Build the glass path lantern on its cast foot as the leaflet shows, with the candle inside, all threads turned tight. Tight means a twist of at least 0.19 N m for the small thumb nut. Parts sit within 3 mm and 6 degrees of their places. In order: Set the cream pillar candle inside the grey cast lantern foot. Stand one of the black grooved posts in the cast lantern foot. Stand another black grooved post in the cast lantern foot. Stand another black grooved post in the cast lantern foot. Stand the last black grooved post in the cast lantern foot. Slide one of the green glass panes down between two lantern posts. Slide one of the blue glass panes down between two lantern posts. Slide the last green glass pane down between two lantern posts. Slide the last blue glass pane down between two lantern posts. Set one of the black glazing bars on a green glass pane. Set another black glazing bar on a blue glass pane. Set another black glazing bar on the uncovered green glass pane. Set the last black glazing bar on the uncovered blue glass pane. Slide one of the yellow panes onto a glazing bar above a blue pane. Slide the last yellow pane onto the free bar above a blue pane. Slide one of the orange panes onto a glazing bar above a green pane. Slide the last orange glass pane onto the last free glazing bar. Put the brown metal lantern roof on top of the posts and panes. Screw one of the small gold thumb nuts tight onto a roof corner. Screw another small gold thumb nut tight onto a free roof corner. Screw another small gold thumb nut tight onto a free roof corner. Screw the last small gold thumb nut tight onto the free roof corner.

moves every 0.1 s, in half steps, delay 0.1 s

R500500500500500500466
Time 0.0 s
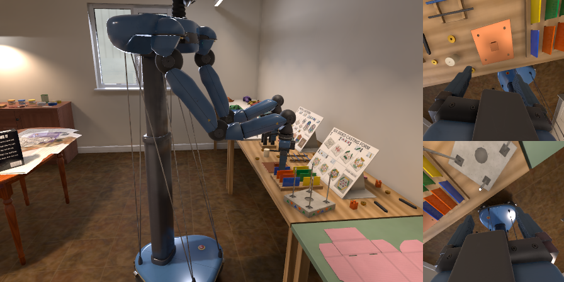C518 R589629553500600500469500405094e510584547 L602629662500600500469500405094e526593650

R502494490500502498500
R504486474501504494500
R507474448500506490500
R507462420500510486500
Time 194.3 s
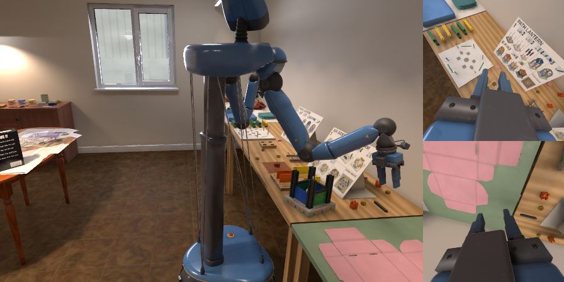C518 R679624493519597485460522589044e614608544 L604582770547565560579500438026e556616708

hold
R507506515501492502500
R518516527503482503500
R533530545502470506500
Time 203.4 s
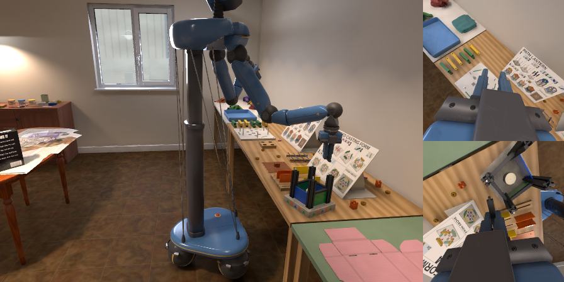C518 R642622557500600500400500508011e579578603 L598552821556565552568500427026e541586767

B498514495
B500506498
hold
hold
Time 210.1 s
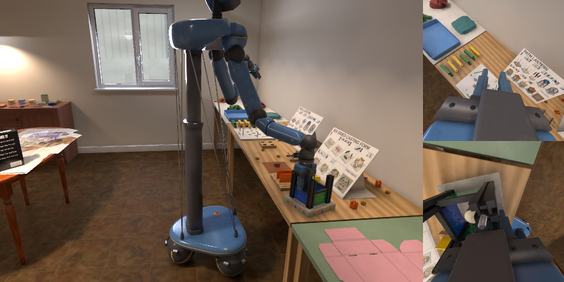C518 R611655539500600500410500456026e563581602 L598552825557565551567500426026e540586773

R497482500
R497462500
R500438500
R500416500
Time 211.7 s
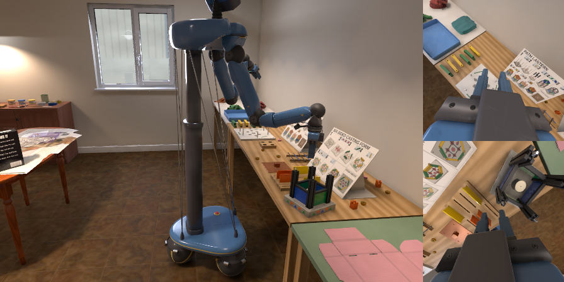C518 R630627574500600500463500407026e566586617 L598552826557565551567500426026e540586773

R536576569500448500500
R529586553501450498500
R519586531501460498500
R507578514500472500500
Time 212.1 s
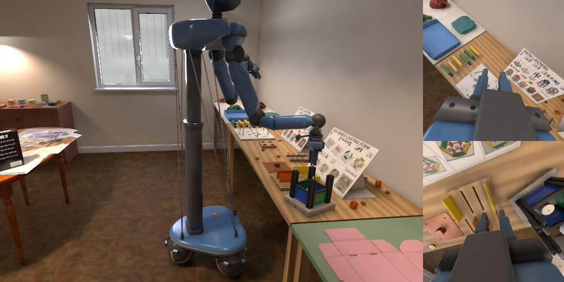C518 R638644588500600500501500400026e566587624 L598552825557565551567500426026e540586773

R502558504500484500500
R501534498
R500516497
hold
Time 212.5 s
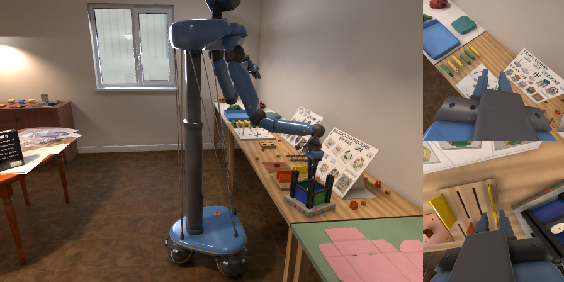C518 R638655589500600500511500401026e567587624 L598552825557565551567500426026e540586773

hold
hold
hold
R500510500
R499522502
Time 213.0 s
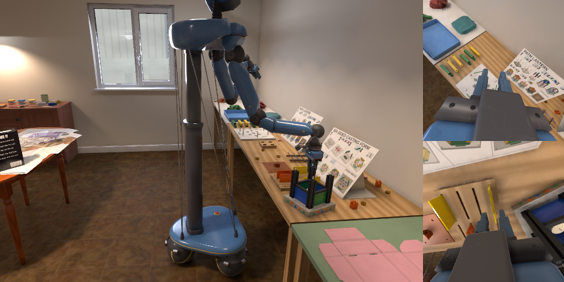C518 R638656589500600500511500401026e567587624 L598552825557565551567500426026e540586773

R500532500
R500538500
R500532500
R500520500500500500474
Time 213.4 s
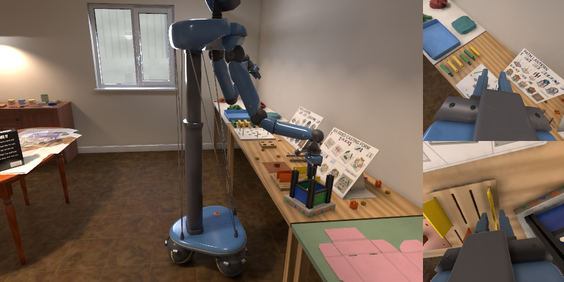C518 R638662589500600500511500401026e568587623 L598552825557565551567500426026e540586773

R500510500
hold
R500500500
hold
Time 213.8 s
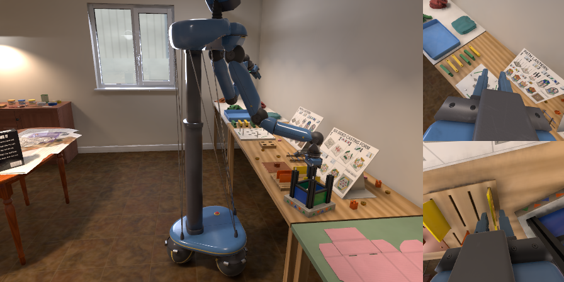C518 R638665589500600500511500401023e569586623 L598552825557565551567500426026e540586773

hold
hold
hold
R500482500
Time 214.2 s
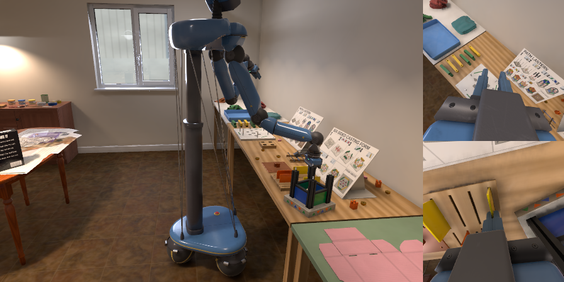C518 R638666589500600500511500401003e569586623 L598552825557565551567500426026e540586773

R500462500
R498436499501512498500
R497412497500524497500
R494394492500534497500
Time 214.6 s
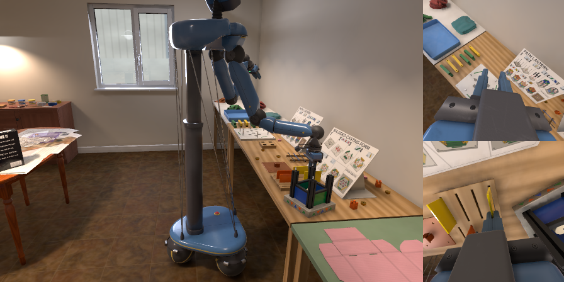C518 R638655589501600500504500400003e567587624 L598552825557565551567500426026e540586773

R488386483501542498500
R483388470501546498500
R475392458500550497500
R466404444497550495500
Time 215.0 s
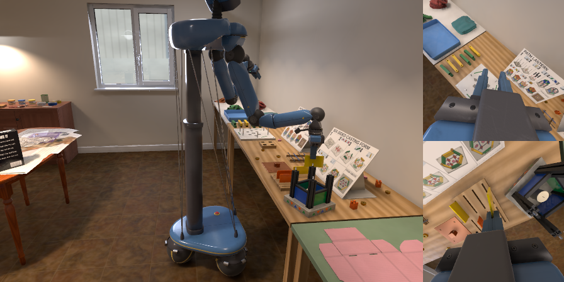C518 R636630584503600499473500404003e565588623 L598552825557565551567500426026e540586773

R459416427495550491500
R452434414493548489500
R446452406493544489500
R441466402494544492500
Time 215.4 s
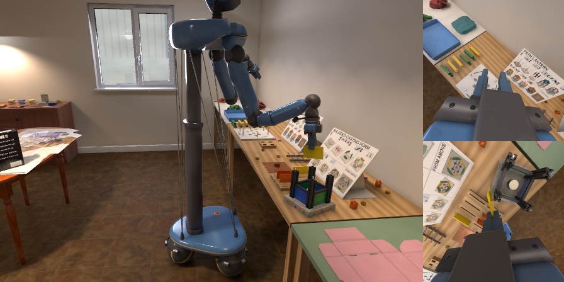C518 R626613567509599493439500420003e563587618 L598552825557565551567500426026e540586773

R440476401497544495500
R445488410500542500500
R452502424503538503500
R467518449506530505500
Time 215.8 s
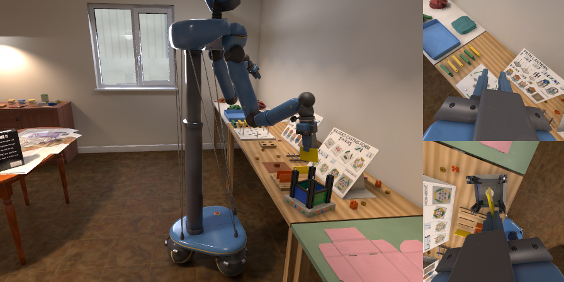C518 R613609547509599489417501444003e561585609 L598552825557565551567500426026e540586773

R482528475508520506500
R492530494503510505500
R497526500
R499516502500500500500
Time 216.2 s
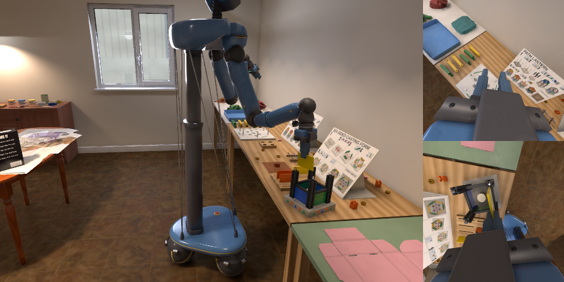C518 R609615541504600492410500456003e561584605 L598552825557565551567500426026e540586773

hold
hold
hold
hold
R500510500
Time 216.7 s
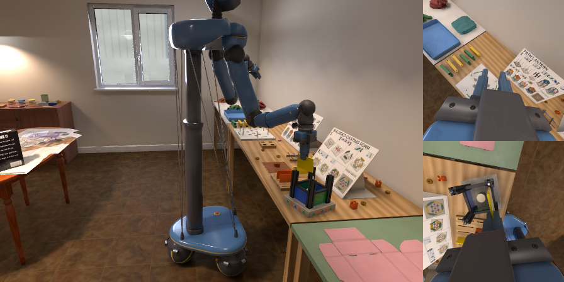C518 R609617542504600492410500456003e560584606 L598552825557565551567500426026e540586773

R502520501
R502524501
R500524500
R498520499
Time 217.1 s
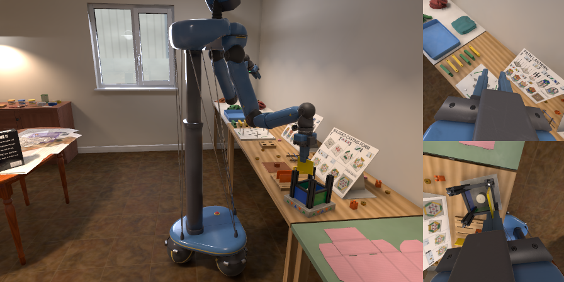C518 R609620542504600493410500456003e560584607 L598552825557565551567500426026e540586773

R499516502
R497510503502500501500
R497506503504500501500
R501506498506500502500
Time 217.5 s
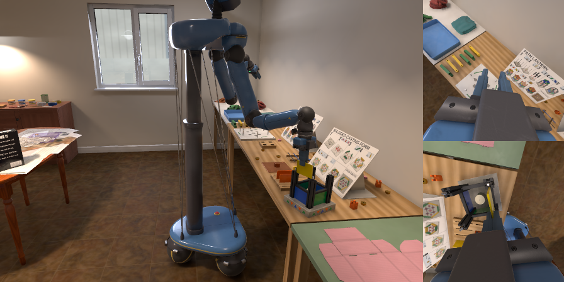C518 R609624542504600493410500456003e559585607 L598552825557565551567500426026e540586773

R503508497509500505500
R502512494509500505500
R501514496507500504500
R501508498
